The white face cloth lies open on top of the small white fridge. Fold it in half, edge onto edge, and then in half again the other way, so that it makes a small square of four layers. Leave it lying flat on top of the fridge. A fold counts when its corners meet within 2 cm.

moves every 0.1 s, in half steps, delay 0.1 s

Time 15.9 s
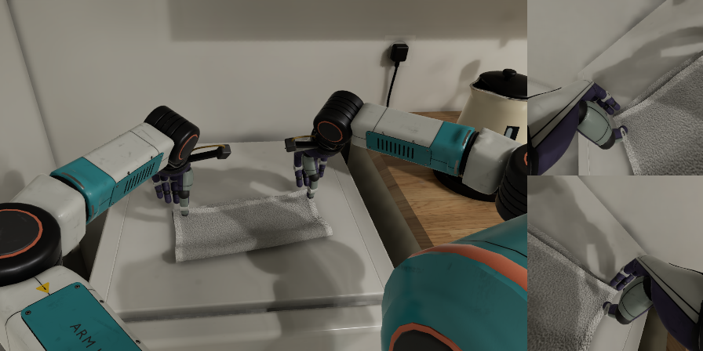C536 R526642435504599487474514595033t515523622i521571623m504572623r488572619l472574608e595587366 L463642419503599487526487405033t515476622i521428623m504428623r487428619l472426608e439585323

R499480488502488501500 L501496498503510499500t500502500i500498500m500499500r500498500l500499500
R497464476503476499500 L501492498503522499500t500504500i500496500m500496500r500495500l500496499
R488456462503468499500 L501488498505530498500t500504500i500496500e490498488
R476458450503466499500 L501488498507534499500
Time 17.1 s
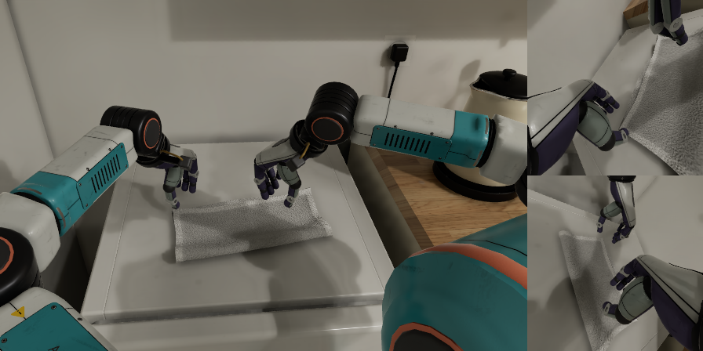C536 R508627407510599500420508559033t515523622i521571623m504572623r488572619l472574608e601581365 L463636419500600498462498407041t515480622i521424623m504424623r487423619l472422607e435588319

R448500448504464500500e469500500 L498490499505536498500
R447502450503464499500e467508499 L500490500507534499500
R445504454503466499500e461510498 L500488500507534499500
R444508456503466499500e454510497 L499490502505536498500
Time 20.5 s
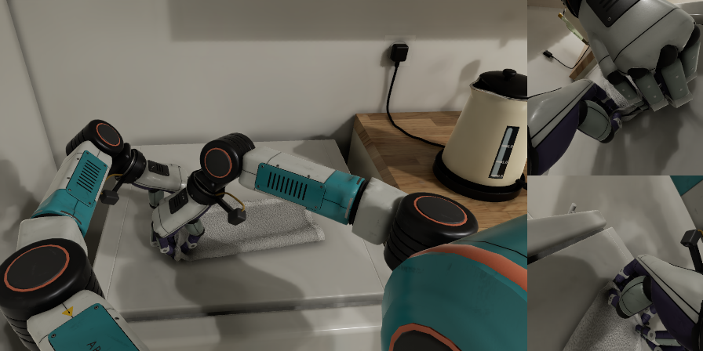C536 R466648393504598518404509473003t516545616i521562621m504564621r488565619l472567608e556600353 L461648417509599512404512473002t517453614i520438621m504435620r487432619l472431608e443602329

Rt501507497i499492498m500496499r500497500l500497500 Lt499506504i500503500m500501501r500504500l500504500
Rt502512495i499490498m500495499r500497500l500497500 Lt500500501i500504499m500503500r500503500l500503500
Rt504522487i499483494m500492497 Lt502485493i500512497m501507498r500503500l500503500
Rt505526484i499480493m501491497r500498500l500498500 Lt504475485i499519494m501510497
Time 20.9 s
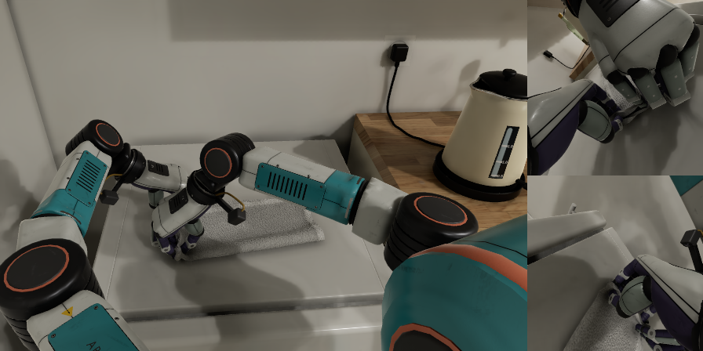C536 R466648392504598518404509473000t516545617i520561622m504561621r488562619l472563608e556600353 L461648417509599512404512473004t517457617i521440621m504437621r487437619l472436608e443602329

Rt505527482i499477492m501490497r500497500l500497500 Lt504473483i499520493m501510497r500502500l500502500
Rt506527481 Lt505473482i499522492m500509497r500503500l500503500
Rt506528481i498476491m500489496r500497500l500497500 Lt505472481i501524491m500509497r500504500l500503500
Rt505532479i490477490m500484495r500496500l500497500 Lt505472480i498525490m500510496r500504500l500504500
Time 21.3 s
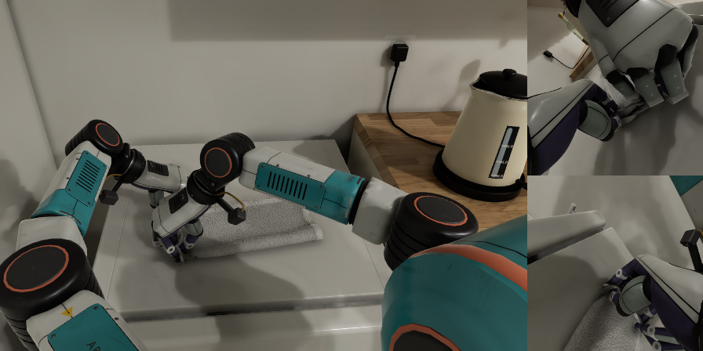C536 R466647393504598518404509473000t516548616i530556621m505559621r488559619l472560608e556600353 L460648417509599512404512473000t518452616i525441622m505442621r487440619l472439608e443602329

Ri491477490r500494500l500494499 Lm500510496r500503500
Rt508531479i494473488m501483493r500494500l501494499 L502500501t506472480i498526489m501511495r500503500l500503500
R502494501 L502494501
R504486502 L504486502i498526489m501512495
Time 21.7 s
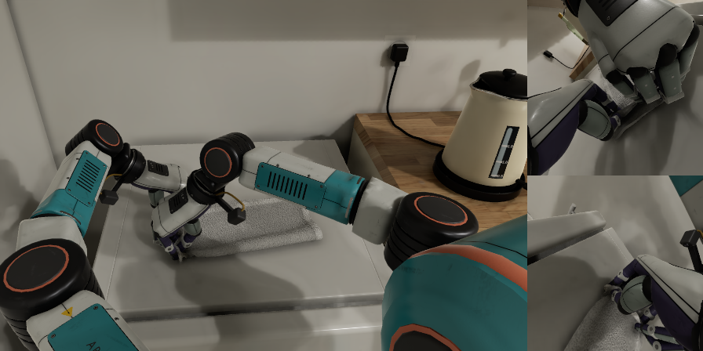C536 R466647392504598518404509473000t512551616i523560622m502560624r487554620l472554607e556600353 L461647417509599512404512473000t516452616i522441622m504442621r487445619l472443608e443602329

R506476501 L506474501t505471480r500501500l501501500
R509466500e510476507 L511466501
R512464502 L512466502m500513495r500501500
R512470502 L512470502t506471479i498527488l500501500
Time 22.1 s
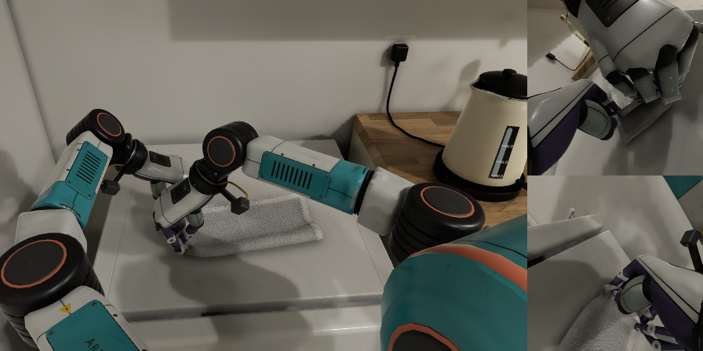C536 R468642393504598518404509473000t512551616i523560622m501560623r487553620l473553607e558597354 L462642417509599512404511473000t516451616i522440622m504442622r487446619l473444607e443600329

R508482502 L508482502i498528488r500501500
Lm501513494r500501500l500501500
Ll500501500
hold
Lt507471479
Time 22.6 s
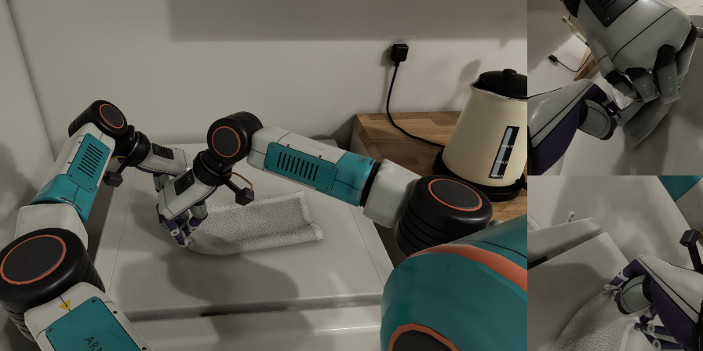C536 R469639394504598518404509473000t512551616i523560622m501560623r487553620l473553607e560595356 L463639418509599512404512473000t515451616i521440622m503443622r487447619l472445607e443599330

hold
R499500497
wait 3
R503506499 L504506500
R506516501 L506514501
R510522503 L508520502
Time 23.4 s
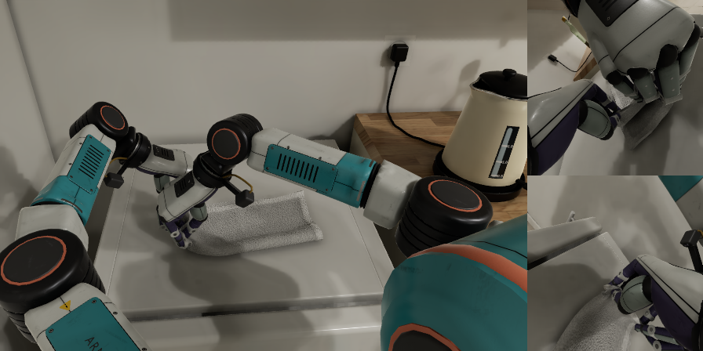C536 R469640393504598518404509473000t512551616i523560622m501560623r487553620l473553607e560595356 L464640417509599512404512473000t515451616i521440622m503443622r487447619l472445607e443599330

R511522501 L510522503e502504501
R509520500 L508518502
R506514501 L506512501t506472481i499527489
Rt507518488i497480493m504490495r500504500l499505501 Lt504482489i499520493m502506496r500496501l499496501
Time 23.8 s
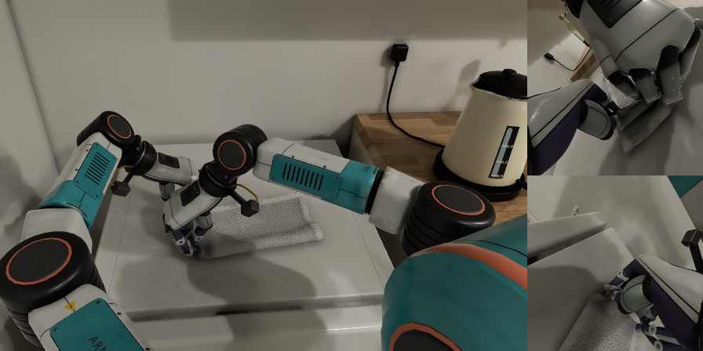C536 R471645394504598518404509473000t512551616i523560622m501560623r487553620l473553607e563598357 L466644418509599512404512473000t515451616i521440622m503443622r487447619l472445607e444600330

Rt504494501i497497499m503502498r500512500l499510501 L502498501t501506502i500503499m501495500r500489501l500491501
R501494498t503475505i498509500m502511499r500516500l499517501 L500492500t500524505i500490500m501487500r500486500l500483501
R501492498t503471506i498512501m501512500r500516500l500515500 L501492498t500527506i500488501m500486501r500485499
R500490500t502474504i499512500r500509499l501511500 L501492498t500524504i500488501r500491499l500490500
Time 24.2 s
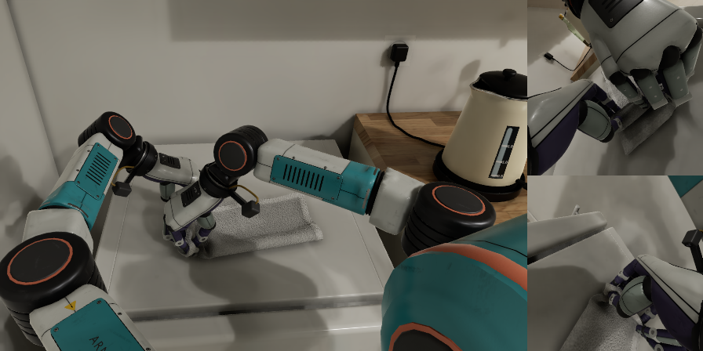C536 R471645394504598518404509473012t515538619i521564623m504566622r487566620l472566608e563598357 L466644418509599512404512473014t515464620i521435622m504434622r487435620l472433608e444601330

R500490500t500490501i499505500 L500490500t500509501i500496500m500496500r500495500
R500488500t500499500m500501500 L500488500t500501500
R501484498t499503500i500499500 L501484498t500497500i500501500m500501500
R501482498m500499500 L501480498t500501500i500497500m500498500r500497500l501497500
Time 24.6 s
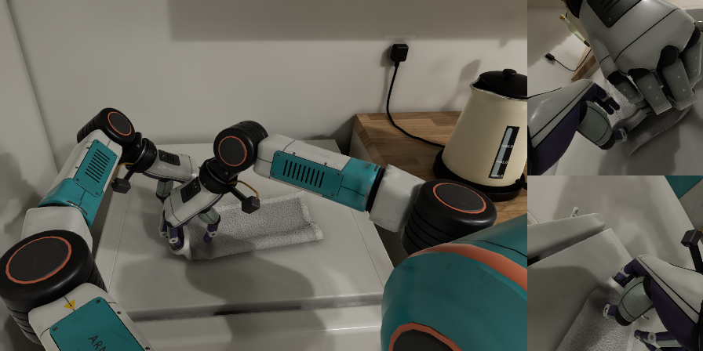C536 R471642394504598518404509473035t516522622i521572623m504572623r487572619l473574608e563597357 L466642418509599512404512473035t515478622i521428623m504428623r487428620l472426608e444600330

R501482498 L500478500t500504500i500496500m500496500r500495500l501495499
R498478499 L496476503
R496474498 L493474505
R493478496 L492480507
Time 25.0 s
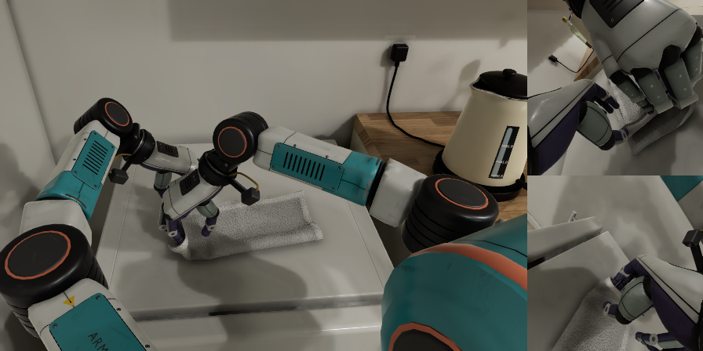C536 R471638394504598518404509473033t515524622i521572623m504571623r487572619l473574608e563595357 L465637419509599512404512473041t515480622i521424623m504424623r487424620l473422607e444598330

R491488495 L492488507
R494494499 L493496505
hold
R501498498
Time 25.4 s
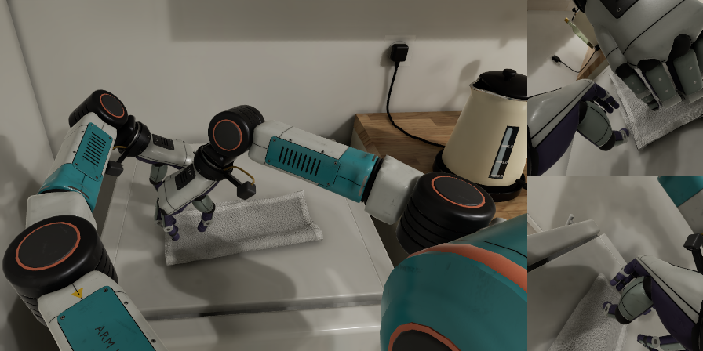C536 R470636394504598518404509473033t515524622i521572623m504571623r487572619l473574608e560594356 L463635420509599512404512473042t515481622i521424623m504424623r487423620l473422607e447596333

hold
hold
R484516492 L488518489
R469534486500502500500 L474536480501502498500
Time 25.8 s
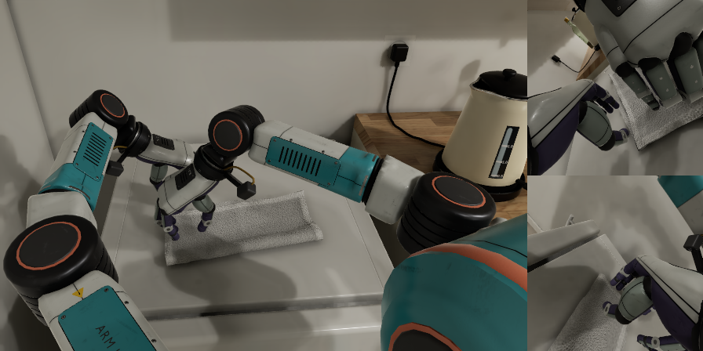C536 R469636393504598518404509473033t515524622i521571623m504571623r487572619l473574608e560593356 L463636420509599512404512473042t515481622i521424623m504424623r487423620l473422607e447596333

R465544484502504501500 L471544478
R473544486 L476544481501502498500
R485536490502502501500 L489536487501504498500
R489528495 L492528494
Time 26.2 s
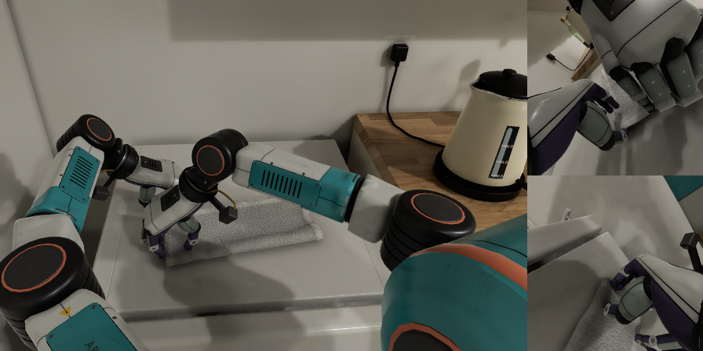C536 R463646390504598518404508475033t515524622i521571623m504571623r487572619l473574608e555598352 L458646416510599512404513475042t515481622i521424623m504424623r487423620l473422607e443602329

R496516498500502500500 L496514498
L501510498498502499500e503498504
Rt501500500e504496502 L500510500
hold
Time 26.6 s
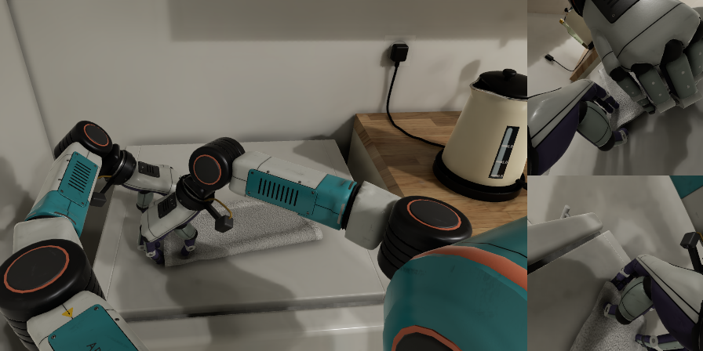C536 R462648390503598519403508476033t514523622i520570623m504571623r487572619l473574608e554600352 L457647415511599512404514476041t514480622i521424623m504424623r487423620l473422607e443602329

R502506501501500498500i501502501 L500510500500500500500
Rt502501500
Lt501502501
Ri501503500
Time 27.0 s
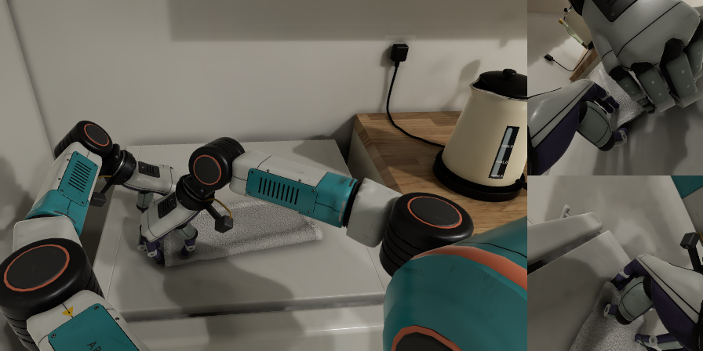C536 R462647390504598519403508476033t514523622i521570623m504571623r487572619l473574608e554599352 L457647415511599512404513476041t514480621i521424623m504424623r487423620l473422607e443602329

L502510501497500505500
Rt501502500i501499500m500498500r500499500 L502512501496500512500t501499501i500501500m500501500r500502500l500501500
Rt500501500i500499500m500499500r500495500l500496500 L502512501498500508500t501500500r500505500l500505501
Rt501509498i500494499m500497499r500493500l500493500 Lt501489498i500506500m500503500r500506500l500505501
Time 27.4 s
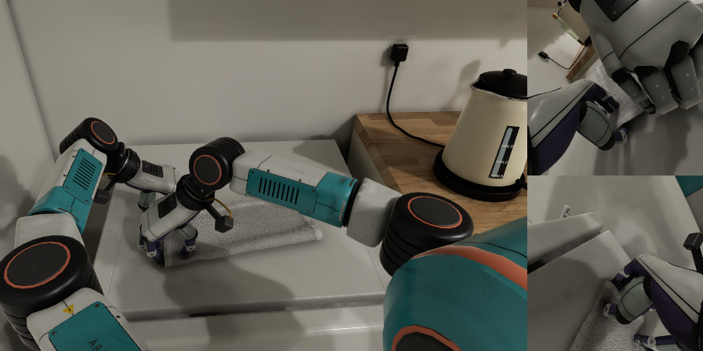C536 R462647390504598519403508476032t515524622i521571623m504570623r487572619l473574608e554599352 L457647415505599511403508476041t515480622i521424623m504424623r487424620l473422607e443601329

Rt502520494i500488498m500494498r500493500l500493500 Lt503473492i500514498m500507498l500504501
Rt503527490i500484496m500492497 Lt505460483i499523495m500512497l500503500
Rt503519493r500497500l500497500 Lt504471487m500511497r500504500l500504500
Rt501506499i500495499m500497500r500497500l500497500 Lt501492497i500511497m500507499r500506500l500506500
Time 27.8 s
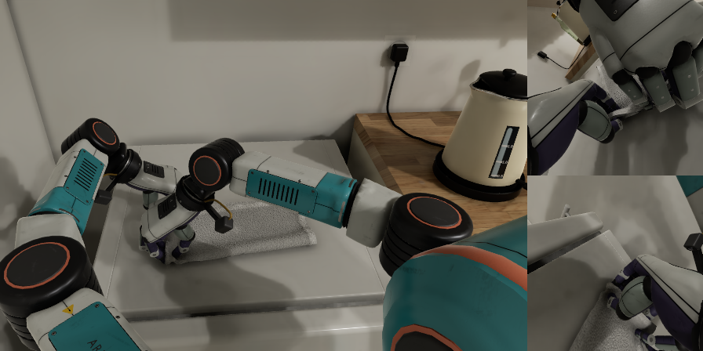C536 R462648390504598519403508476005t516542616i521560621m504564621r487564619l473566608e554599352 L458648415506599511403508476002t518452613i520437621m504434620r487429620l473428608e443601329

Ri500495499l500497500 L496506500t500501502i500507499m500503501r500506500l500506500
Rt502509496i500491498m500497500r500498500l500497500 Lt499504503i500506499m500502501r500505500l500505500
Rt502508497i500492498m500496499r500497500l500497500 Lt499507505i500505500m500501501r500504500l500504500
Rt502509496i500490498m500496499 Lt499503502i500505499m500502500r500503500l500503500
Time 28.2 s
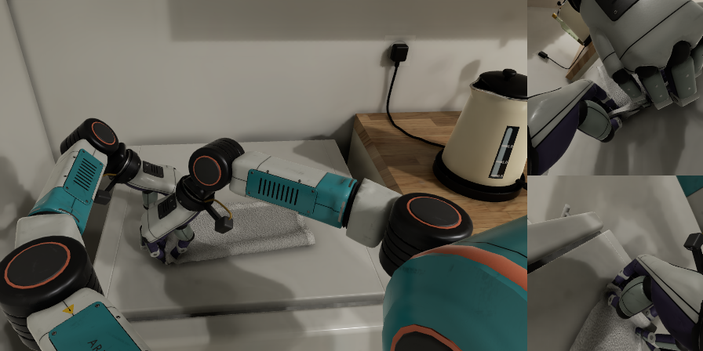C536 R462648390504598519403508476003t516543617i521560622m504561621r487561619l472563608e554599352 L458648415506599511403508476003t517455616i520437622m504436621r487437620l473435608e443601329

Rt503518492i499485496m500494499r500497500l500498500 Lt500492497i500510498m500505499r500503500l500503500
Rt504523488i499482494m500493498l500498500 Lt501486493i500513496m501506498
Rt506530481i499476490m501490496r500497500l500497500 Lt504474484i499520493m501510496r500502500l500502500
Rt506531480i499475490m501489496r500496500l500496500 Lt505471481i499523492m501510496r500502500l500502500
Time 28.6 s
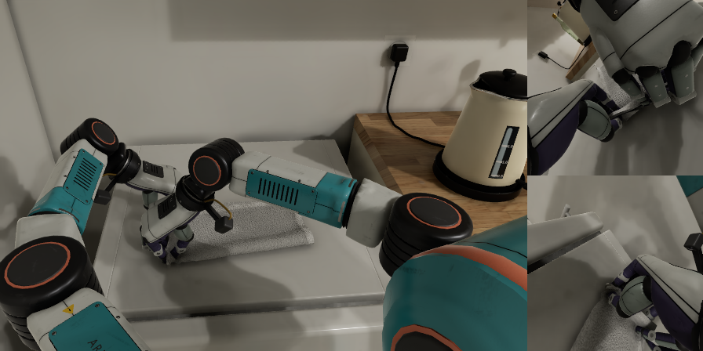C536 R462648390504598519403508476000t515544618i521559622m504558621r487558619l472560608e554599352 L458648415506599511403508476001t517455617i521440622m504440621r487440620l472438608e443601329

Rt506531479i499474489m501489496 Lt505471480i500523491m500510496
Rt507531478m500488495r500497500l500498500 Lt505471479i500525490m500511496r500502500l500502500
Rt507532478i499472488r500497500l500498500 Lt505470479i499526490m500512496r500503500l500503500
R500502500m500487495l500498500
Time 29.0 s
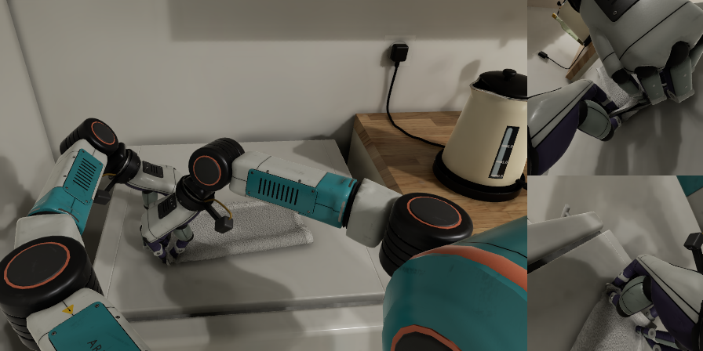C536 R462648390504598519403508476000t515545618i521559622m505557622r487554620l472556607e554599352 L457648415506599511403508476000t516454617i520439622m504441621r487442620l472440608e443601329

R502496501t507533478 L501502498t505469478i499527489m501512495r500503500l500502500
R503488499t507533477m501487494r500498500l500498500 L503494499t505468477i498528488m501513494r500503500l500503500
R506476501i498471487m501487494 L506480501
R512466502t505528483i498475490m500488495 L511468501
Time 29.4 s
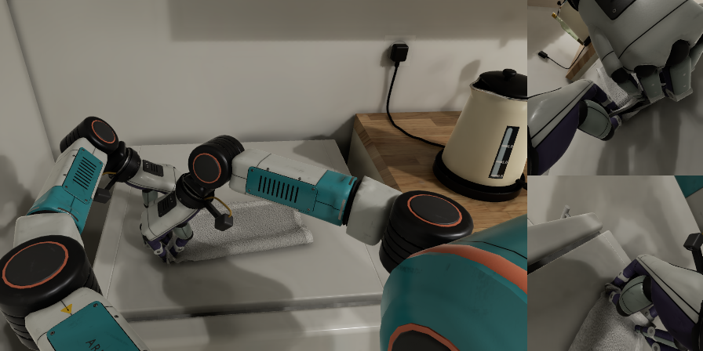C536 R462646390504598519403509476000t516546618i522560622m505557622r487552620l472554607e554598352 L458647415505599511403508476000t517454617i521439622m504443622r487446620l472444607e443601329

R513466500t503521489i498479492m499491496 L512464502t505468477r500501500
R512472502t502514494i498484494m499493497r500499500 L512470502
R508482502t502513494i499484495l500499500 L508484502
L502494501t505468477l500501500
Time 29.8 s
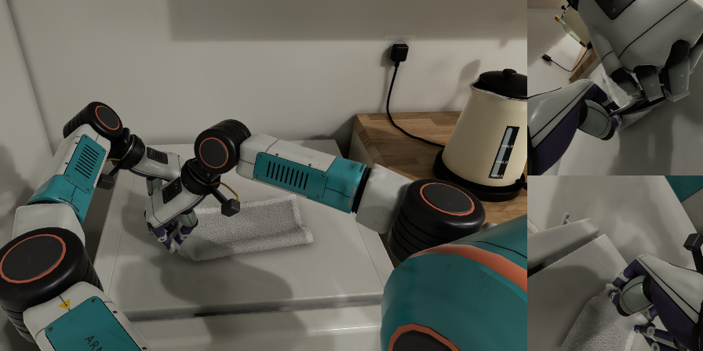C536 R465640391504598519403509476000t515545618i519560622m503557623r487551620l472553607e557595354 L460640416505599511403508476000t518453617i522439622m504443622r487447620l472445607e443598329

hold
hold
R512484502498500504500 L514482503499500502500
R529466506498500508500 L529464506499500506500
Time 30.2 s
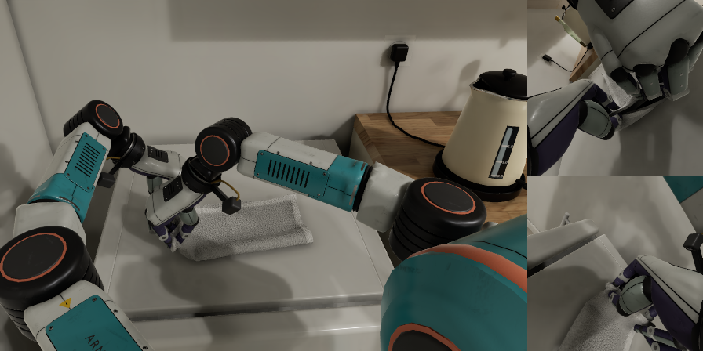C536 R465639391504598519403509476000t515545619i520559622m503556623r487551620l472552607e558595354 L460640416505599510403507476000t518453618i522439623m504443622r487447620l472446607e443598330

R552448513497500510500e570478534 L551448510498500508500
R566442516497500510500e584464534 L567440514498500508500
R577446517495500509500t503516492i500483494m501493497e593470530 L577444517499500506500
R585456519495500509500t503515493i500484495e596488527 L583454518499500506500
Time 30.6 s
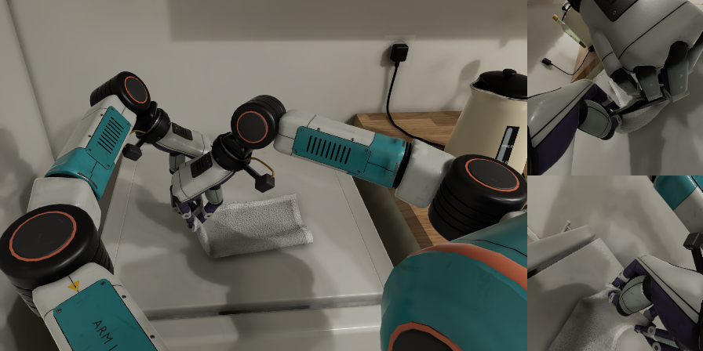C536 R477628394497598517403501476000t515545619i520559622m503556623r487551620l472552607e572590361 L472628419500600509403502476000t518453618i522439623m504443622r487447620l472446607e446592332

R590476522496500512500t503519491i500482494m501492497e598504524 L587472520498500508500e536474530
R590492522496498512500t504523488i499479492m501491496 L590490522498500508500e543478531
R583510518495498509500t503522488i498480493 L582508520499500506500
R569528515495500509500t502515493i497485495m500494497 L568528517499500506500
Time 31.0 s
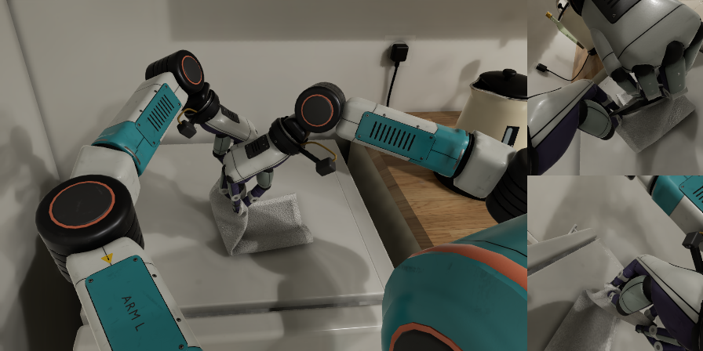C536 R496623398489598515403492476000t516545619i523558622m504556623r487551620l472552607e594590366 L491623423494600508403496476000t518453618i522439623m504443622r487447620l472446607e455586339

R547530513495500509500 L547532513499500506500
R532526508496500507500 L533524506500500504500
R515514501t503515493m501494497 L515514501
hold
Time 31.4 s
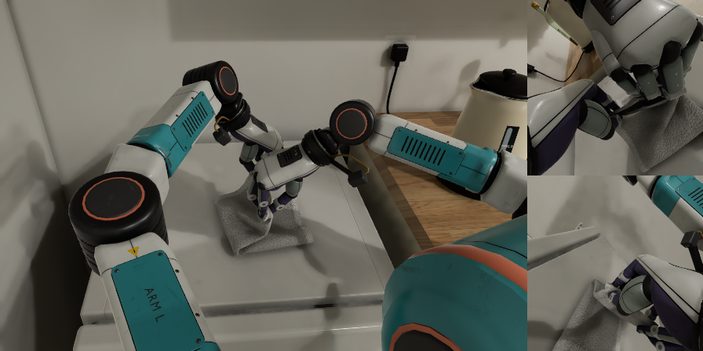C536 R506630401483598512404486476000t515545619i520559622m503556623r487551620l472552607e607598367 L501629426490599507403491476000t518453618i522439623m504443622r487447620l472446607e461588343

R498500499 L500500500500500500500
hold
hold
R529512501498500504500 L523514503499500502500
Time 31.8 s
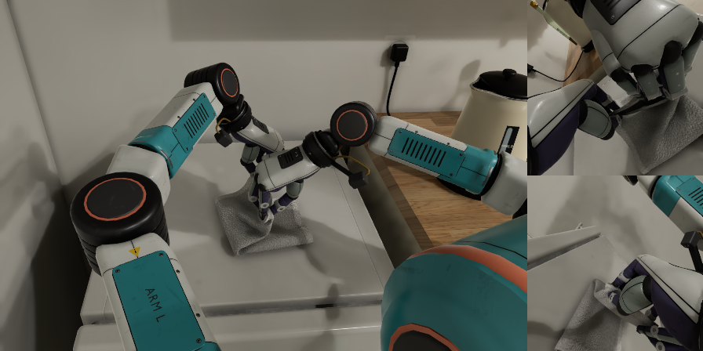C536 R506630401483598512404486476000t515545619i520559622m504556623r487551620l472552607e607598367 L501630426490599507403491476000t518453618i522439623m504443622r487447620l472446607e461589343

R556526504498500508500 L546530506499500506500
R566538507498500512500 L554542510497500510500
R555540506498500512500 L546544508498500508500e534506517
R537540503497500510500 L527540505499498506500
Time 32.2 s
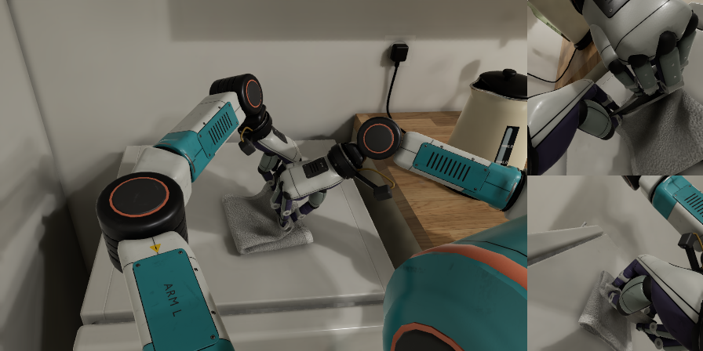C536 R517636402476597511405479477000t515545619i520559622m504556623r487551620l472552607e617605365 L510637428485599505404486477000t518453618i522439623m504443622r487447620l472446607e466590346

R522530500495500509500 L516530504501498507500
R512518499497500505500 L508518502500500504500
Rt503517492i500484495m501493497 Lm501513495
Rt504521489i500481493m501492496
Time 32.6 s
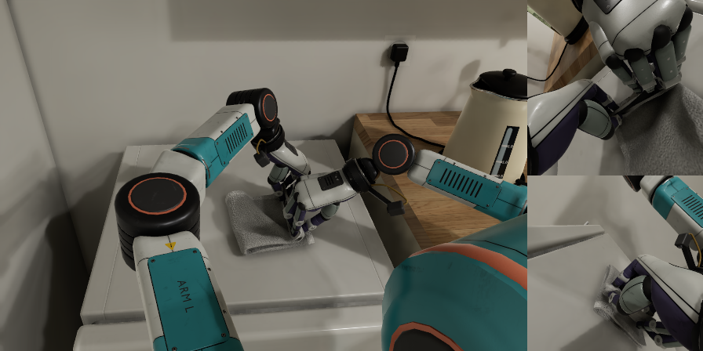C536 R521642403471595509406474477000t515544619i520558622m504556623r487552620l472552607e624612363 L513643428481598504405482476000t518453618i522439623m504443622r487447620l472446607e470592348

Rt505525485i499478491m501490495 Lt504467476m501513494r500501500
Rt505529482i498476490m501489494 Li497530487
Rt506532478i497475489m501487494
Rt506534476i495474488m501487493r501498499 Li497529487
R499496497t505525485i497482493m500492496r500502500l500504501 L500496500t502477485i498522492m500507496r500496500l500496501
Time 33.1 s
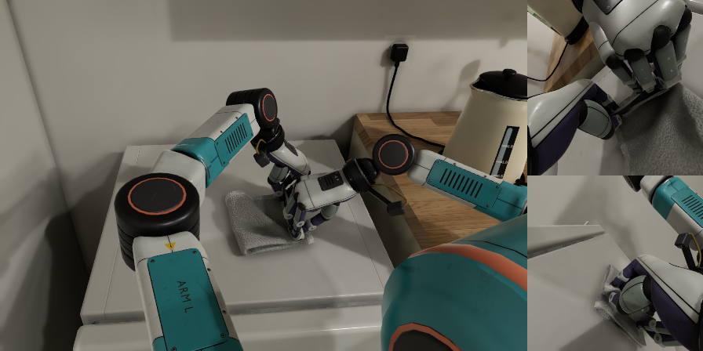C536 R521642403471595509406474477000t515545619i522557622m504556623r487552620l472552607e624612363 L513643428481598504404483476000t518453618i522439623m505444622r487448620l472446607e471592348

R499494497t502501498i499499499m500505499r500510500l499510501 L500494500t499500498i498505498m499495499r500487501l499490501
R498492499t500482503i499512501m500514500r500518500l500516501 L498492499t496520503i497491500m499486500r500484500l500484501
R500492500t501477503i501514501m500515500r501514500l501517500 L498490499t495524504i493487501m499485501l500489500
R500492500t500478503i501514501m500512501r501508499l501511500 L500490500t497525504i497487501m500488501r500492499l500490500
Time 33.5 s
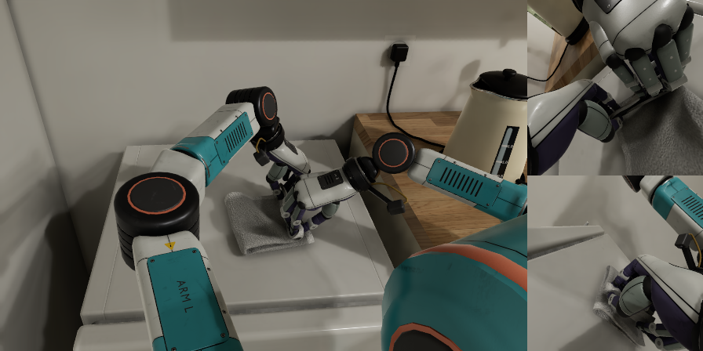C536 R521641402471595509406474477012t515537620i521563622m504565622r487565620l471565608e624611363 L513642428481598505404483476012t517462619i522436622m504435622r487435620l472434608e470592348

R500492500t500490501i500506500m500505500r500505499l501506500 L501490498t499511502i499495500m500496500r500495499l501494500
R500488500t500498500i500501500m500501500 L501488498t500502501
R501482498 L499484497r500498500
R501470498497506496500t500498500i500503500m500503500r500505500l500504499 L493464496499492497500t500502500i500497500m500497500r500495500l500496499
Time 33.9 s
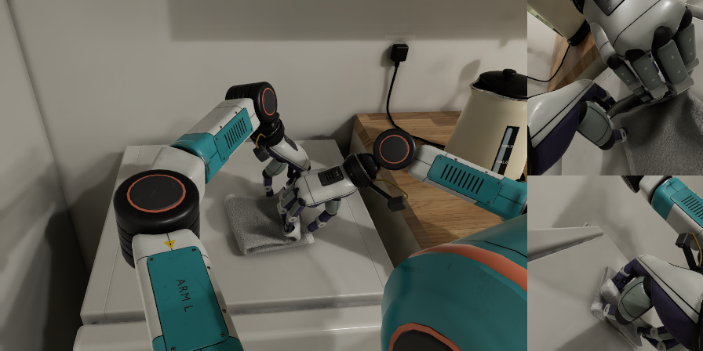C536 R521639402471595509406474477035t515522622i521572623m504572623r487572619l473573608e623610363 L513640428481598504404483476035t515478622i521428623m504428622r487428619l472426608e471591348

R504458497495514493500t500494500i500507500m500507500r500508500l500507499 L482444491501484494500t500506499i500493500m500493500r500492500l500493499
R512444495494520490500t500490500i500509500m500510500r500510500l500509498 L460430477502480492500t500510499i500490500m500490500r500490500l500491498
R521436490495522488500t500489500i500510500m500510500r500510500l500509498e521440499 L441430465500478491500t500510500i500490500m500490500r500490500l500491498e431466455
R530438486493522487500l500507498e525436495 L431436455500476491500e423468445
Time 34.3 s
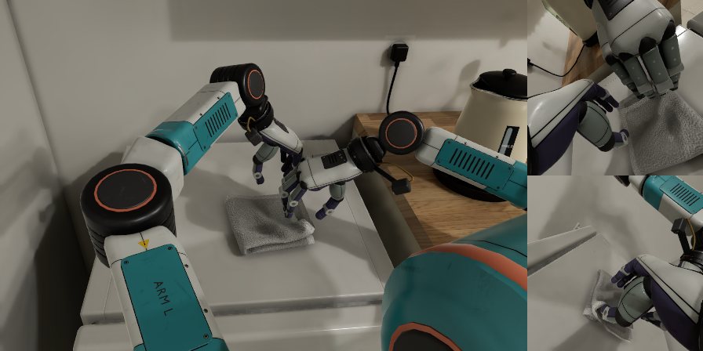C536 R523629402478597508403479489050t515516622i521580623m504580623r487581619l473581606e625604364 L507627425485599503407487464050t515484621i521420623m504420623r487419619l472418606e464586344

R536442483493524487500t500496500 L428446447500474491500e419478438
R541448478493524487500i500501500 L428454438500474491500e418488428
R541454472490522488500 L433464429498476490500e421494421
R540464466490522488500e518472491 L445472429498476490500e429498419
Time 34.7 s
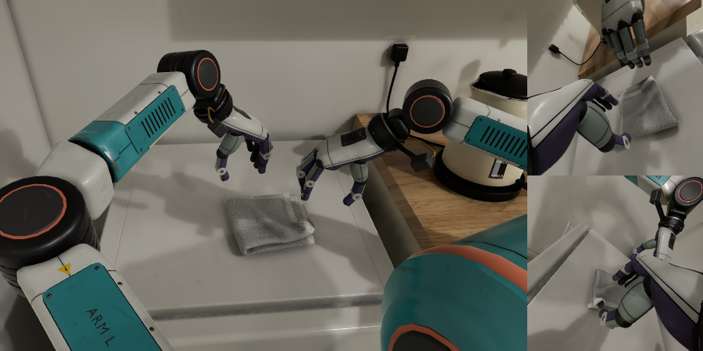C536 R531617397489599506401488508060t515510622i521585623m504585623r487585619l472587605e631591362 L491616412492600501416493447059t515489622i521415623m504415623r487414619l472414605e446581330

R534472464493522487500e529466483 L456482428500476491500e441502422
R527488469495522488500 L469494441500478491500e452510432
R516490474496518491500 L482492457500482491500e468502448
R508498484496510495500 L493498474498490495500e484504474
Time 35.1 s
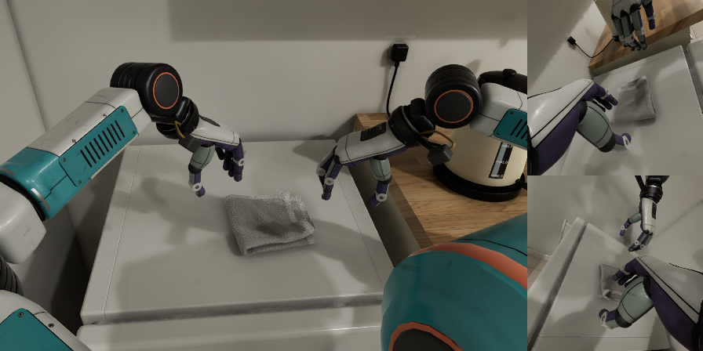C536 R539612390498600502403498525060t515510622i521585623m504585623r487585619l472587605e638582358 L483613398499600501426500433059t515489622i521415623m504415623r487414619l472414605e432581313

R504500497496504498500 L499500493498496499500e496500494
Le500500500
hold
hold
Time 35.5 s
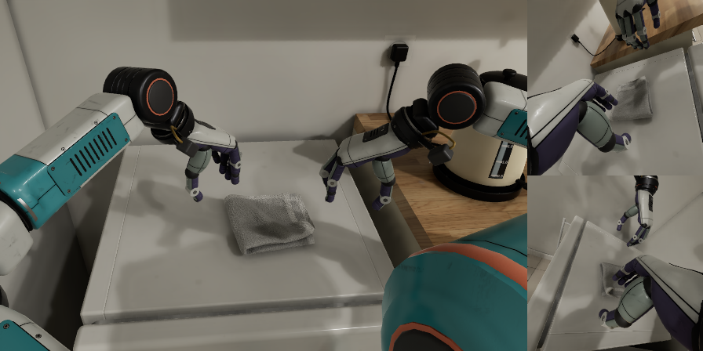C536 R539612389500600500404500528060t515510622i521585623m504585623r487585619l472587605e638581357 L483613396500600500428500430059t515489622i521415623m504415623r487414619l472414605e430582309

R489504517502494501500t500501500i500497500m500499500r500498500l500499500
R477508536504488502500t500504500i500494500m500495500r500495500l500496501
R465516554504486502500t500508500i500491500m500492500r500492500l500493502
R456522567503484504500t500510500m500490500r500490500l500493502
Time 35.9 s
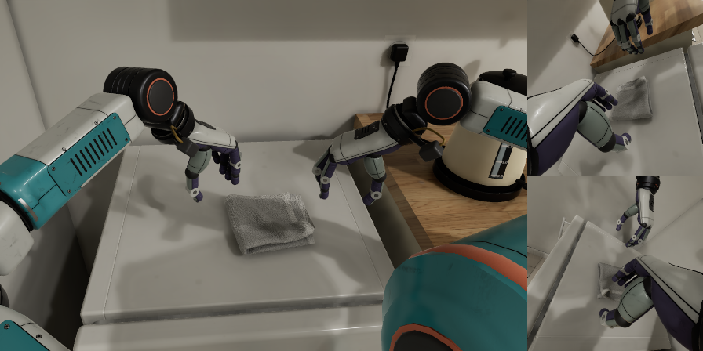C536 R536613395499600501403499522054t515512622i521581623m504582623r487582619l472584606e635583359 L483613396500600500428500430059t515489622i521415623m504415623r487414619l472414605e430582309

R454528571503484504500t500509500i500495500m500495500r500495500l500492502
R458532568505486503500t500506500i500495500m500495500r500495500l500497501
R461536563505484503500t500497500i499500500m500499500r500497500l500496501e434522515
R464540558505484503500t501505498i500494499m500495499r500497500
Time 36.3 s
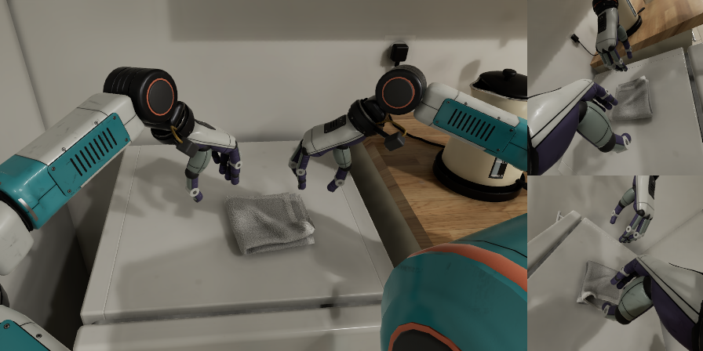C536 R526620410497600503401496510037t515522622i521574623m504574623r487574619l472576607e620589365 L483613396500600500428500430059t515489622i521415623m504415623r487414619l472414605e430582309

R467546551504486505500t500499500i500499500m500499500r500499500
R474550543504486505500t500501500i501500500
R480554535505484503500t501515496i500494499m500496499
R484554528505484503500t500501500i500501500m500499500
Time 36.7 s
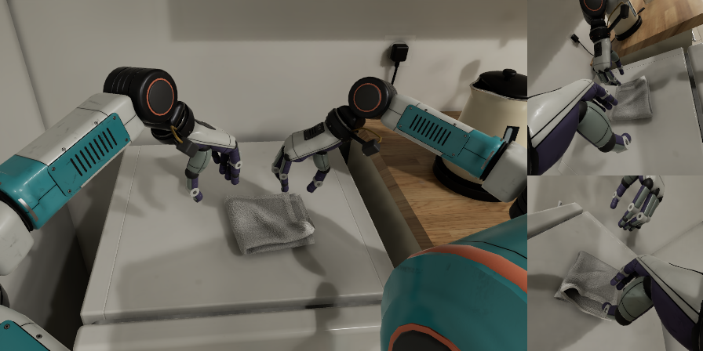C536 R519631421493600505400494498035t515522622i521572623m504572623r487572619l472574608e605595367 L483613396500600500428500430059t515489622i521415623m504415623r487414619l472414605e430582309

R489550517505484503500t500504500i500499500m500499500
R495542509504484502500t499494502i500503501m500502501
R498532504503484504500
R499526502504486505500
